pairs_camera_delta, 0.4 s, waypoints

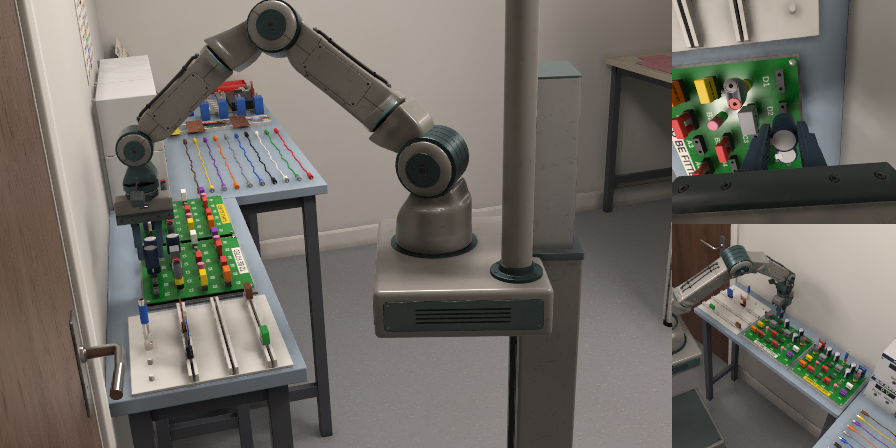R -376 57 1656, 5 93 37, -97 13 -20, 28. Base. Camera 725, -6 -93 -36

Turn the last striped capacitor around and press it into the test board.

position x=+0 y=+6 z=+2 grip=-28 | base forward=+0 left=+0 turn_left=+0.0
